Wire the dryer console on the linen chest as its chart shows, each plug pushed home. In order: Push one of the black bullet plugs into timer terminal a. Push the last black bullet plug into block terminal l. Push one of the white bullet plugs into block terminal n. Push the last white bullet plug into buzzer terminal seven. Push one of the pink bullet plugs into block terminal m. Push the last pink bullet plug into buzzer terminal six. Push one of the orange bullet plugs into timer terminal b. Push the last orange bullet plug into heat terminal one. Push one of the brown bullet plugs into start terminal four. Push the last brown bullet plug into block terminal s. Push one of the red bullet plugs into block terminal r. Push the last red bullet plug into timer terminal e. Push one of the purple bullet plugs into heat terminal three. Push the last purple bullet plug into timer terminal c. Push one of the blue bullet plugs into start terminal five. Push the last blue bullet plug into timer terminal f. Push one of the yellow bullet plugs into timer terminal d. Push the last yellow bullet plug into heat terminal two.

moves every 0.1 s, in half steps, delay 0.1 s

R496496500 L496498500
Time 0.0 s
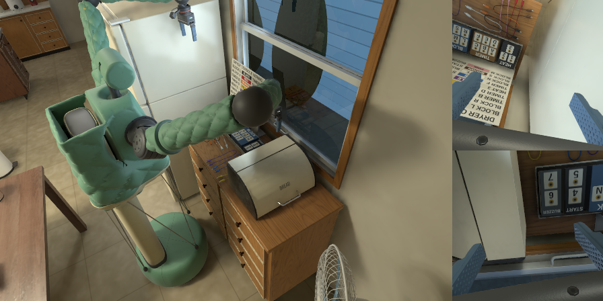C542 R535714522500600500442500581110e504607410 L436636636500600500442500581110e309573646

R496480494
R499454486
R499424478
R498404472
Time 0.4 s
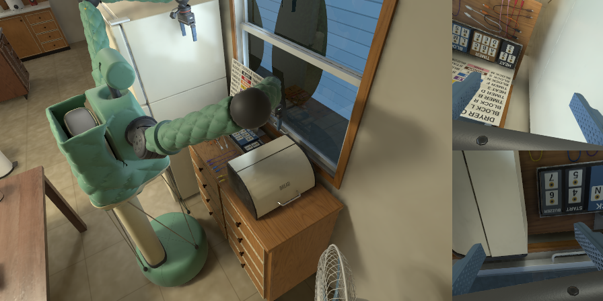C542 R535708520500600500442500581110e502606408 L436636636500600500442500581110e309573646

R498394468
R498398470
R500408474
R499424478
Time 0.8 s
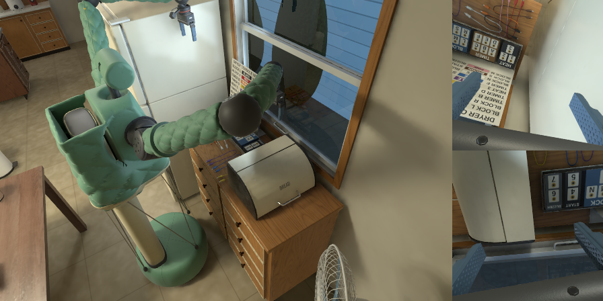C542 R535688514500600500442500581110e495604398 L436635636500600500442500581110e309573646

R499448486
R496474494
hold
hold
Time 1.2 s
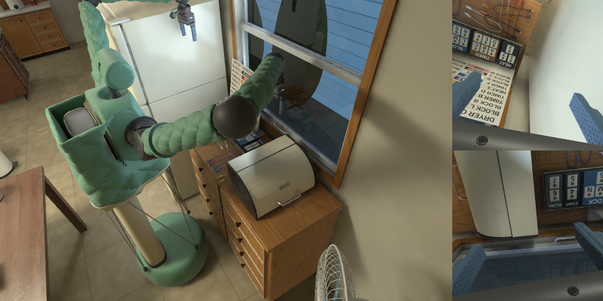C542 R536679512500600500442500581110e491603395 L436636636500600500442500581110e309573646

hold
hold
R494496500
R492494499
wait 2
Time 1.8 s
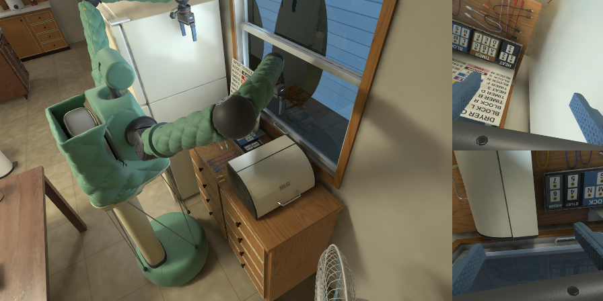C542 R535679511500600500442500581110e491603394 L436636636500600500442500581110e309573646

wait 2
B500499500
B499497499
B499495498
B499494498
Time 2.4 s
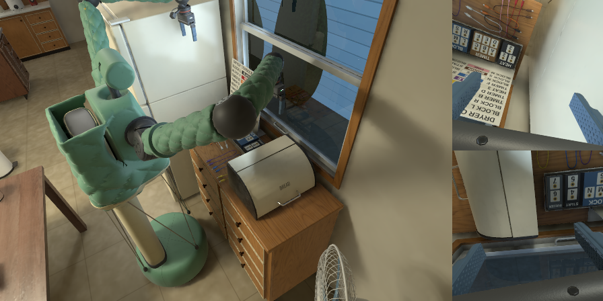C542 R535679511500600500442500581110e491603394 L436636636500600500442500581110e309573645

B499492497
B498491496
B498491496
B498490496
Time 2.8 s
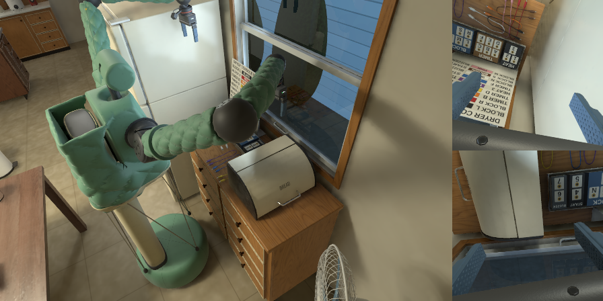C542 R537679506500600500443500582110e491603390 L439636632500600500443500582110e312573643

B498489496
B498489497
B498490497
B498491496
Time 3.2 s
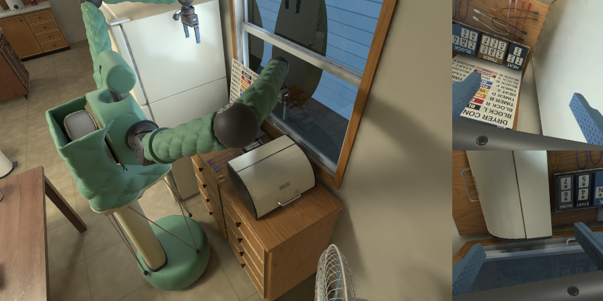C542 R538679501500600500443500582110e492603384 L442636627500600500444500583110e315573639

B498492497
B499494498
R496496502 B499495498
hold
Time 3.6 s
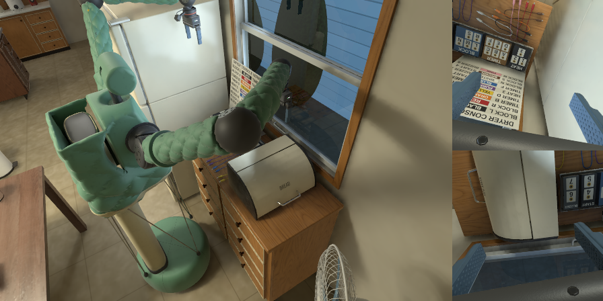C542 R540679496500600500444500583110e492602380 L444636623500600500444500583110e317573637

hold
hold
B500499500
hold
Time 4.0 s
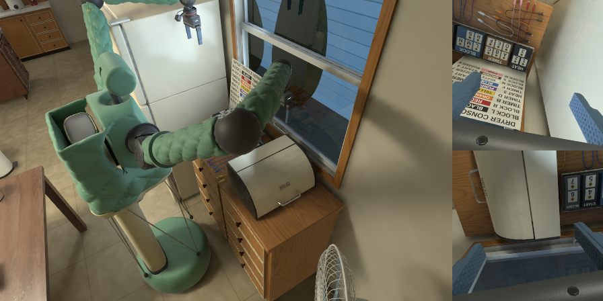C542 R540679495500600500444500583110e492602380 L445636623500600500444500583110e318573636

B500499499
B500498499
hold
B500498499
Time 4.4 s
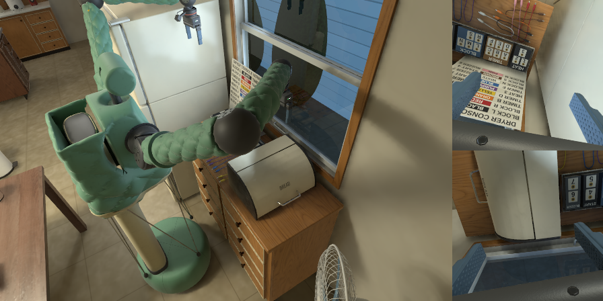C542 R540679494500600500444500583110e492602379 L445636622500600500445500583110e319573635

B499497499
B499496498
B499496499
B500497498
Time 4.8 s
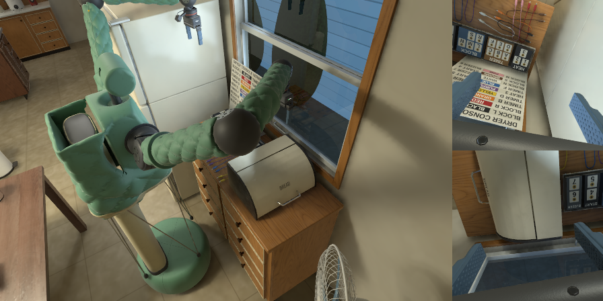C542 R540679493500600500445500583110e493602378 L445636621500600500445500583110e320573634

B499496498
B499496498
B499495498
B500495498
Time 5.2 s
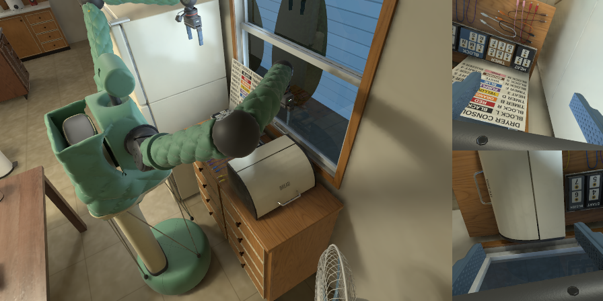C542 R541679491500600500445500584110e493602376 L446636619500600500445500584110e321573633

L502498496 B500501501
B501510504
B502513504
hold
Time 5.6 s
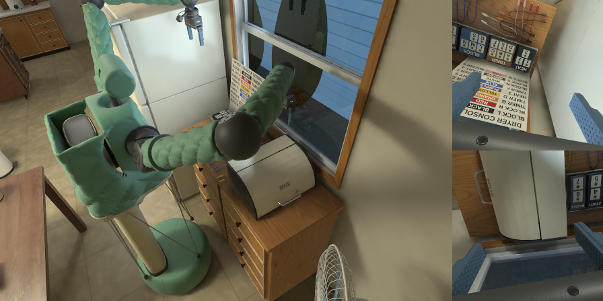C542 R542680490499600500445499583110e493602377 L447635619500600500445499583110e321573634

hold
B501503502
L500496494
hold
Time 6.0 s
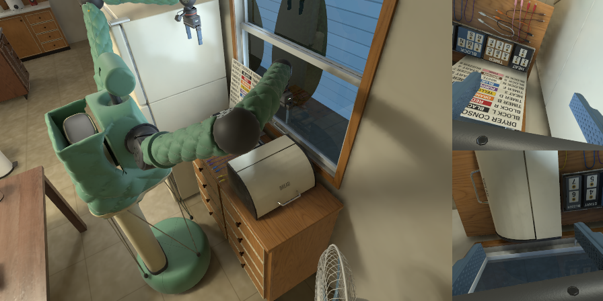C542 R540679494500600500445500583110e492602379 L445636622500600500445500583110e319573635

hold
hold
hold
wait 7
B497496500
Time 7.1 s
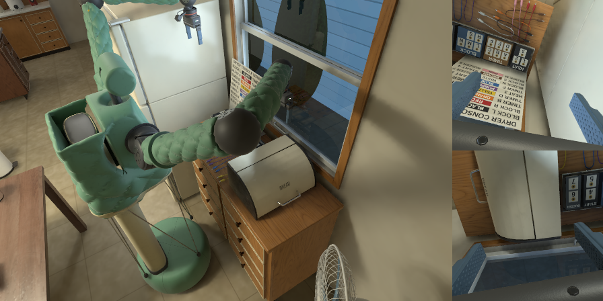C542 R540679494500600500444500583110e492602379 L445635622500600500445500583110e319573635

B490486500
B482474500
B474464500
B468456500
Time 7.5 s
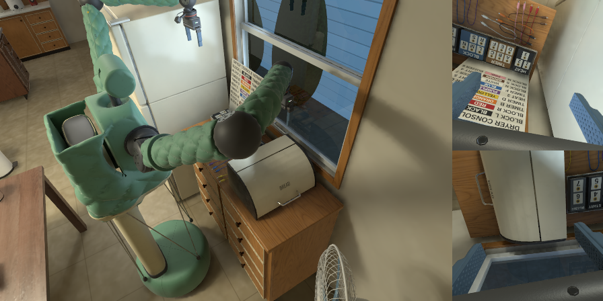C542 R540679487500600499444501583110e492603372 L445637616500600499445501583110e318573629

B466453500
B466452500
B468455500
B473462500
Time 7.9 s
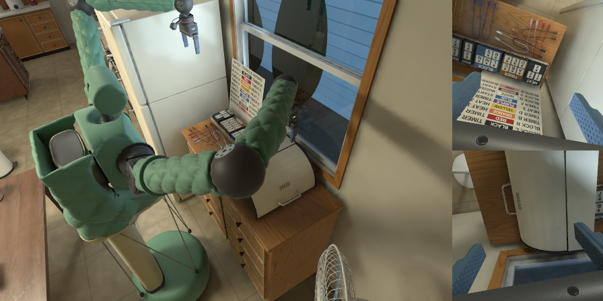C542 R539679460500600501444499583110e491603349 L443635588500600501445499583110e317573606

B481473500
B490486500
B497493498
B500491495
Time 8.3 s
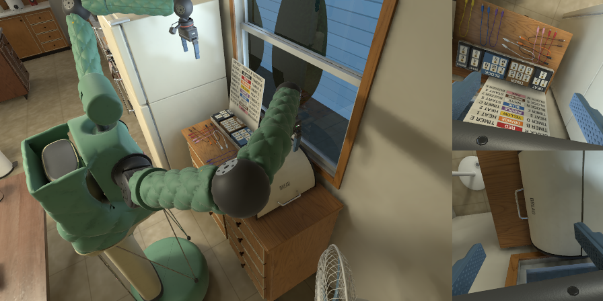C542 R539679450500600500444500583110e491601337 L444635578500600500445500583110e317574593

B500484491
B499477487
B499469483
B498462480
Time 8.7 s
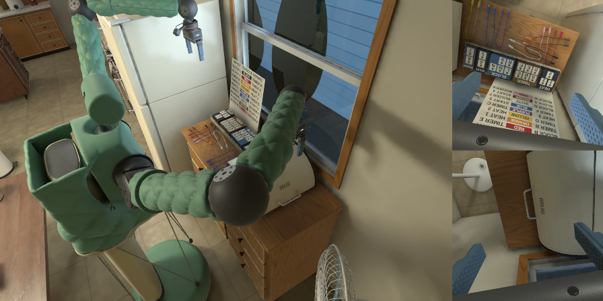C542 R542679443500600499446501584110e491603327 L449636574500600499447501585110e324573588

B498456477
B498452475
B498448473
B497445471
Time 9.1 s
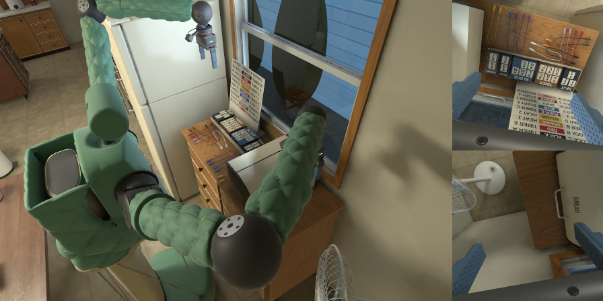C542 R551679410500600500453500588110e492603303 L469635546500600500453500588110e341573574

B497443469
B496442468
B497442469
B497444471
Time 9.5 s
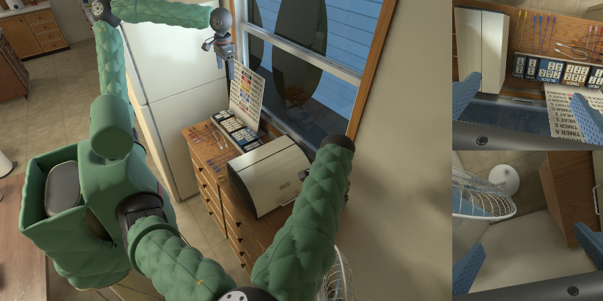C542 R559679373500600500461500592110e490603272 L488636516500600500461500592110e363573555

B497449473
B497452474
B498457477
B498464481
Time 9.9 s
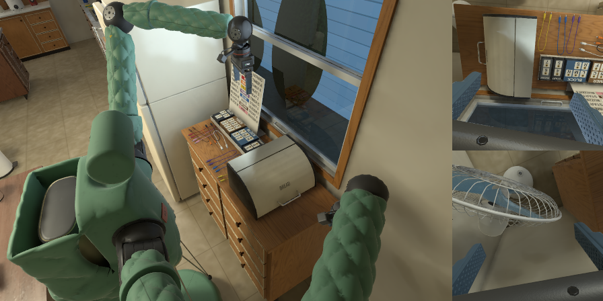C542 R563679339500600500468500595110e487602243 L504635487500600500468500595110e383574535

B499470484
B499478488
B499485492
B500493497
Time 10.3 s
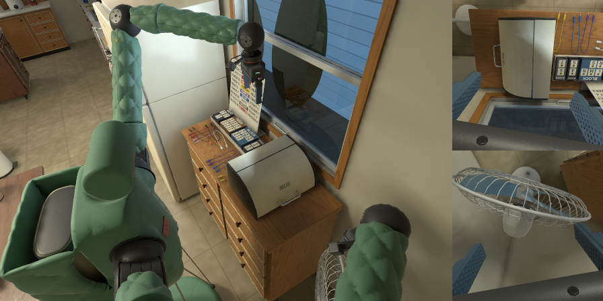C542 R564679321500600500472500596110e484602227 L511635471500600500472500596110e393574523

hold
hold
hold
hold
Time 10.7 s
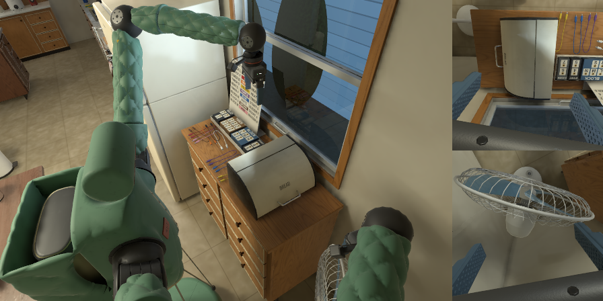C542 R564679320500600500472500596110e484602224 L512636471500600500472500596110e395574522

hold
hold
hold
hold
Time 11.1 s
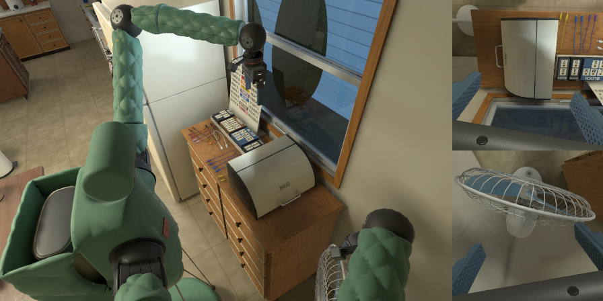C542 R564679319500600500472500596110e483603224 L512635470500600500472500596110e395573521

hold
L489512519502504502460e515520523
L480526537504508504460e512534537
L472542558504514506460
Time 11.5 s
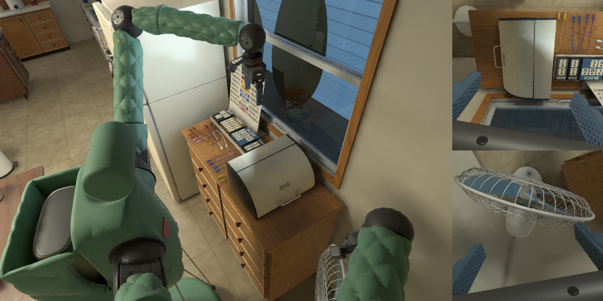C542 R564679320500600500472500596110e484602224 L511637472499600501474499597102e395575523

L467550572505520508460
L461560580509524511460
L459566586509526511469
L458566588509526511500
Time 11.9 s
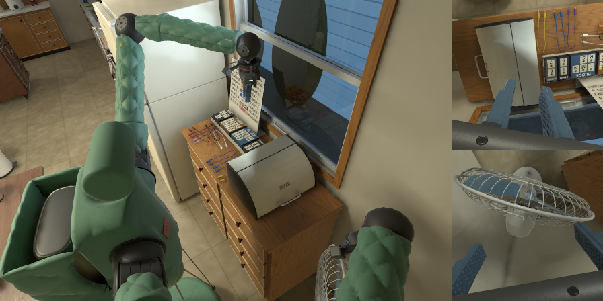C542 R564679320500600500472500596110e483603224 L504649487493600506488493599021e392584532

L458564588509526511500
L458564588511524511500
L458566590511526513500
L460564588509526513500
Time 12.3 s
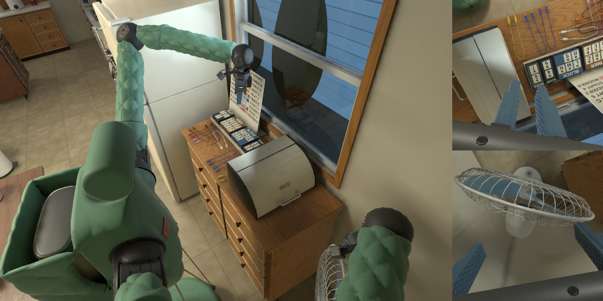C542 R564679320500600500472500596110e483603224 L497663505488598515507486599020e386595542

L461564586509526511500
L458566588511526511500e482562539
L458566590511526511500
L458566588511526513500
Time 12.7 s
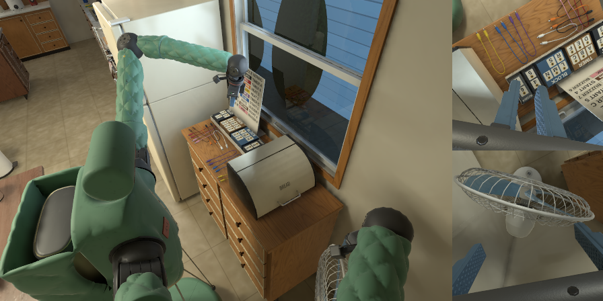C542 R564679320500600500472500596110e483603224 L489677523483596524527481595020e380608550

L461562586511524511500
L461562586511524511500
L460564588511526511500
L461564586511526513500
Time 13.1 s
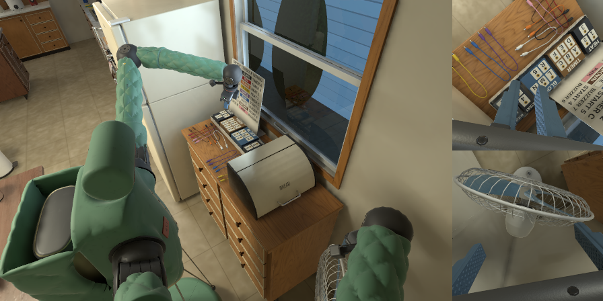C542 R564679320500600500472500596110e484603224 L481691541481592533545478587020e372622557

L461562584509526511500e471552514
L461564586511526511500e467550512
L461560586511524511500e467550510
R498498496 L459562586511524511500e468542506
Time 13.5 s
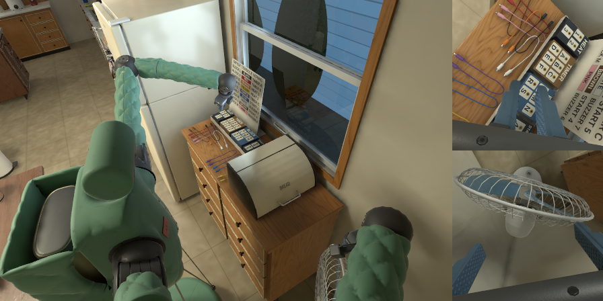C542 R564679320500600500472500596110e484603224 L475703557481589541560477577020e363636561

L459560584511526511500e470518498
L459562586511526511500e477488491
L459560586511526511500e485474487
L461560586511526511500
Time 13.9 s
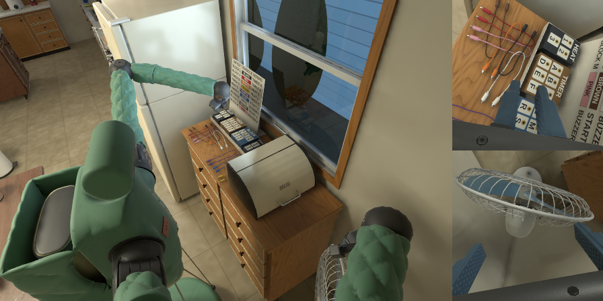C542 R564679320500600500472500596110e484603224 L466719577482584551576478562020e355640561

L461560586511526511500
L461562586511526511500
L460562588509526511500
L461562586509524511500
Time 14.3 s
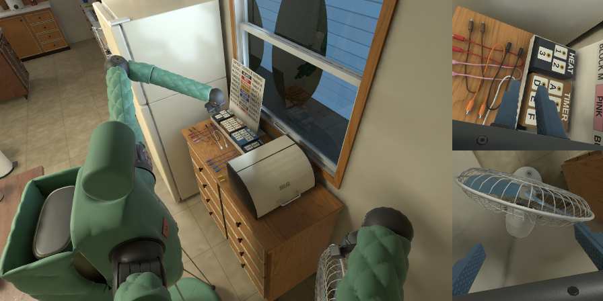C542 R564679320500600500472500596110e484603224 L459732594486579560587481545020e352634558

L461562584509524511500
L465564576511524511500
L472566568511524509500
L479566551509522509500
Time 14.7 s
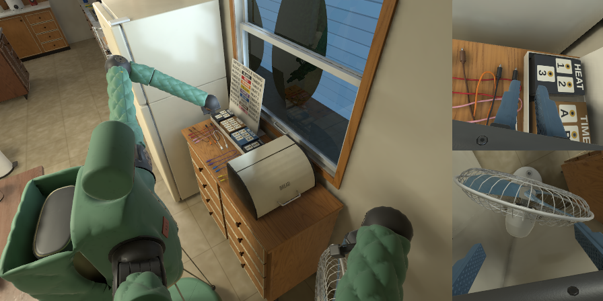C542 R564679320500600500472500596110e484603224 L452747611491574567595486528020e353634558

L488562535506518506500
L493552520504512504500
L497536510
L498518502
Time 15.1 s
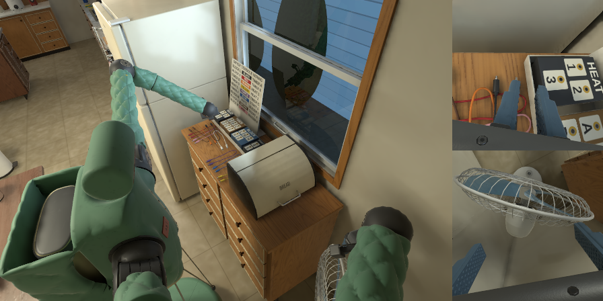C542 R564679320500600500472500596110e484603224 L450759618495571570598490517020e355640561

hold
hold
L498494498
hold
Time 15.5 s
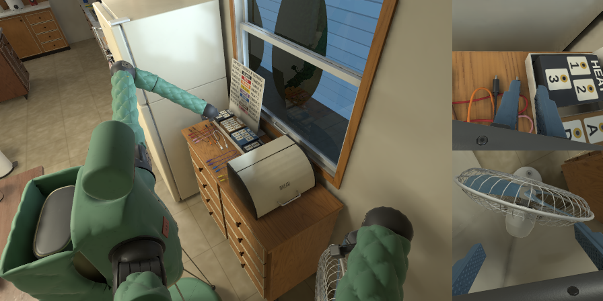C542 R564679320500600500472500596110e484603224 L450761618495571570598490517020e355642561

hold
L498494498
L498492496
hold
hold
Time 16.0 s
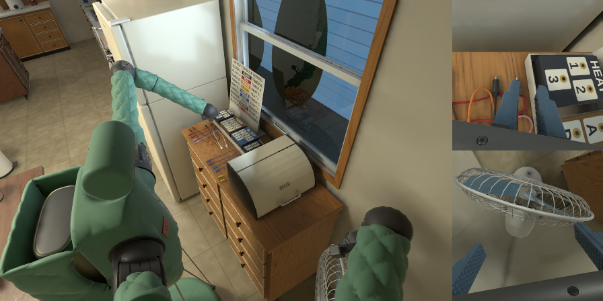C542 R564679320500600500472500596110e484603224 L450761618495571570598489517020e355642561

hold
hold
L498516504500500500497
L496536508498500500497
L493556514
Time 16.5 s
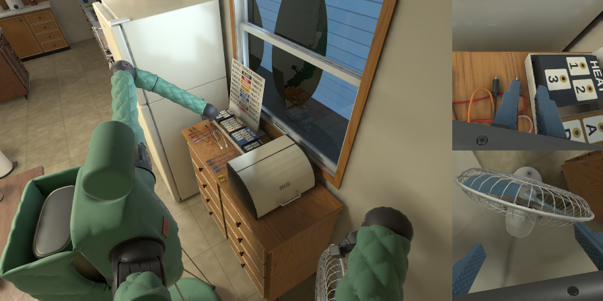C542 R564679320500600500472500596110e484603224 L450762619495571570598489517020e355643562

L493562518496500498500
L493562518
L495552516498500500500
L497536512
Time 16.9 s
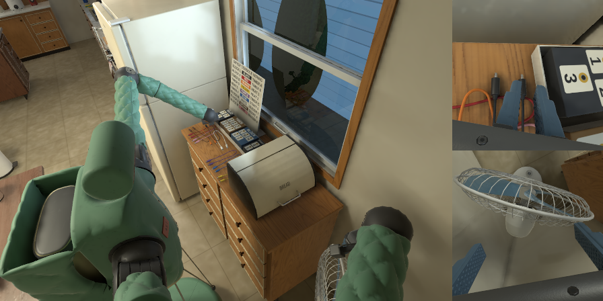C542 R564679320500600500472500596110e484603224 L449775623496573569598489518017e356653564

L498522508
L498508504
L498500500
L498496500500500500483
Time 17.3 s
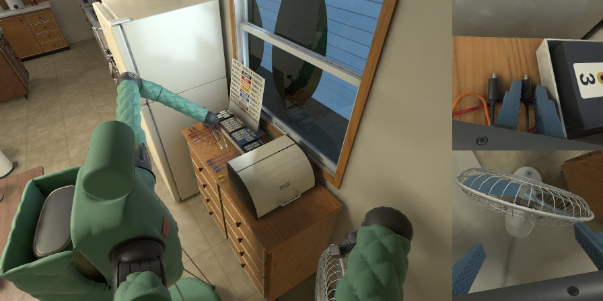C542 R564679320500600500472500596110e483603224 L449781625495573568598490518017e356659565

hold
L498496498
hold
hold
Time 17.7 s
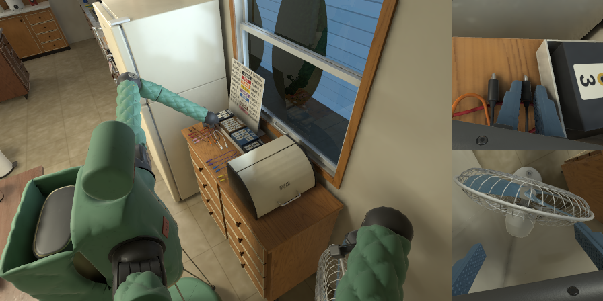C542 R564679320500600500472500596110e484603224 L448781625495573568598490518017e356660565

hold
hold
hold
hold
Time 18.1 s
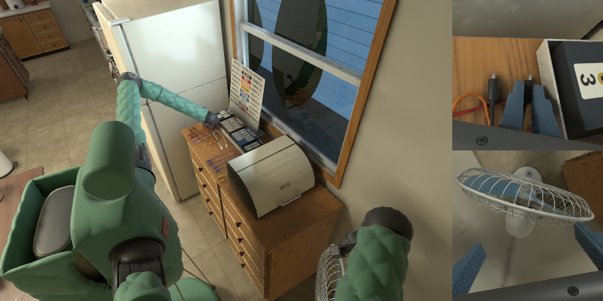C542 R564679320500600500472500596110e484603224 L448781625495573568598490518011e356659565

hold
L498478498500496494500
L498462498499490490500
L498454498499482482500
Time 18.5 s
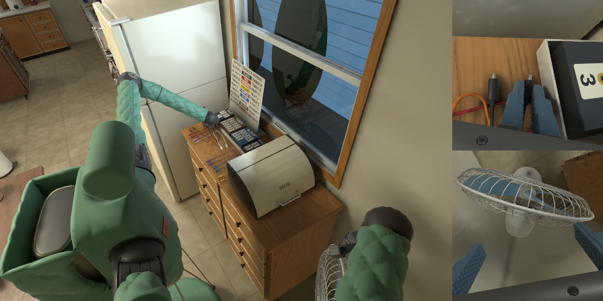C542 R564679320500600500472500596110e484603224 L448780625496573568598489518011e356658565

L498460496498476476500
L498462498498472474500
L498464498498470474500
L496464498498470472500
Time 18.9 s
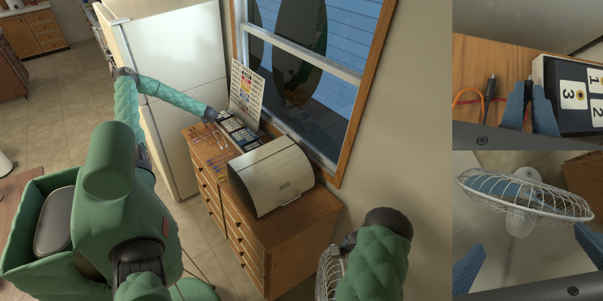C542 R564679320500600500472500596110e483603224 L448772625496575566591475534011e355651563

L498462498498470472500
L498462496498470472500
L498462496498470472500
L498460498498470472500
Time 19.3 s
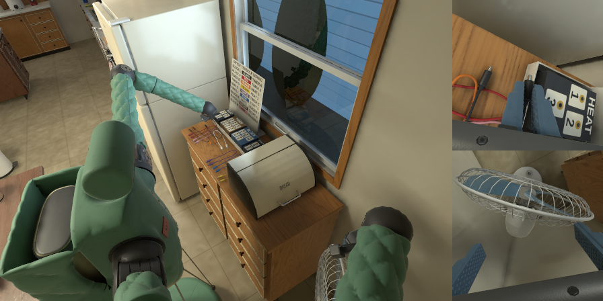C542 R564679320500600500472500596110e484603224 L448766625497577564575459552011e352647562

L498462496498472474500
L500464496498472474500
L502464496498470472500
L504464496498470472500
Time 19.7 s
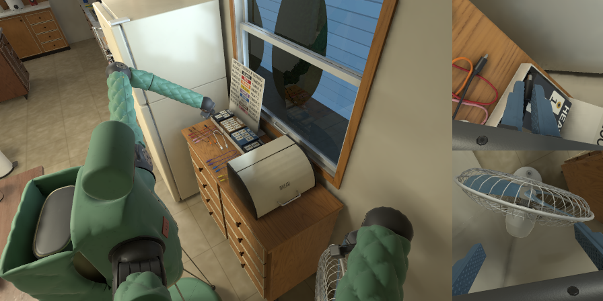C542 R564679320500600500472500596110e484603224 L448758624499578563553447567011e349642560

L506466496498472472500
L514470495498472472500
L522480493498470472500
L529488492498470474500
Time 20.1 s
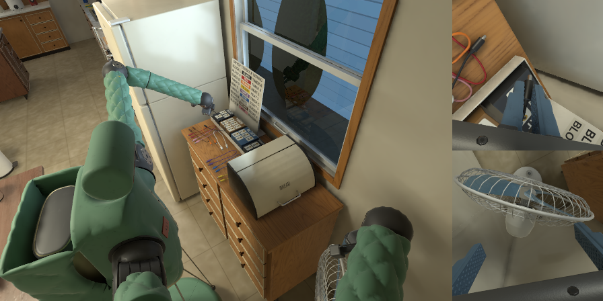C542 R564679320500600500472500596110e484603224 L450752624502579561526441576011e347641558

L532492494500470474500
L532494494500472472500
L531496492498472472500
L533494492498470472500
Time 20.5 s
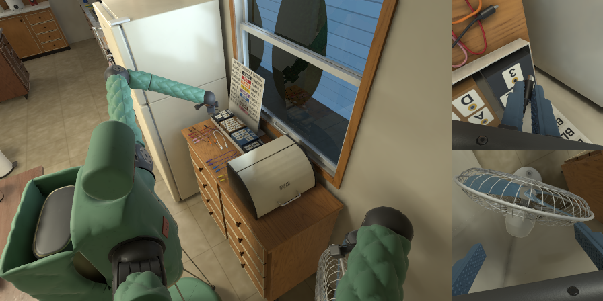C542 R564679320500600500472500596110e484603224 L457751623504579561498439579011e347647560

L533494492498470472500
L533496492500472472500
L532496494500472472500
L533498492498472472500
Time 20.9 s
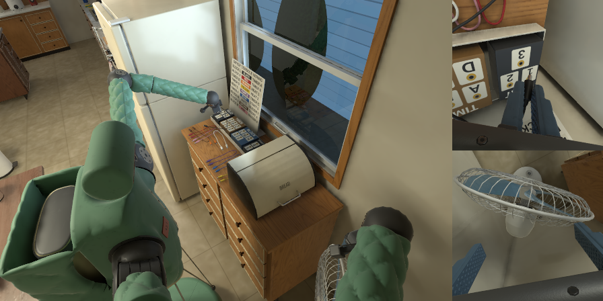C542 R564679320500600500472500596110e484603224 L464751622508579561469444577011e347654562

L533496492498470472500
L533496492498470472500
L532496494498470472500
L535496492498472472500
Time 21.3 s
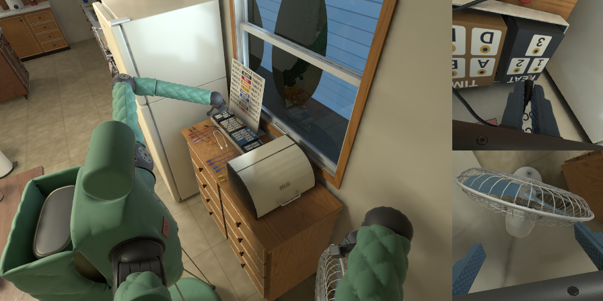C542 R564679320500600500472500596110e484603224 L471751621510578561444454569011e349661564

L533496492498472474500
L533496492500472472500
L532496494500472472500
L533500492498470472500
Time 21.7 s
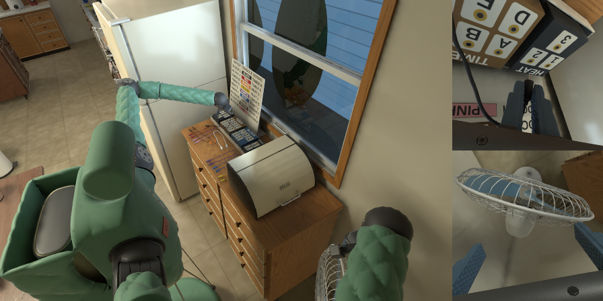C542 R564679320500600500472500596110e484603224 L478751620513577562423468555011e352668565

L530504494498470472500
L520512495498472472500
L512522497498472472500
L506530496498472474500
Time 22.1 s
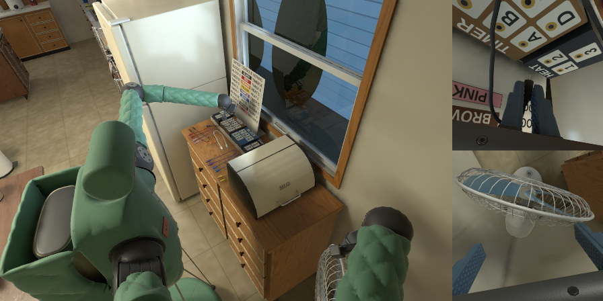C542 R564679320500600500472500596110e484603224 L484753619515576564408486538011e355675566

L502534496499476478500
L500532496499484486500
L498528498500494494500
L498518498
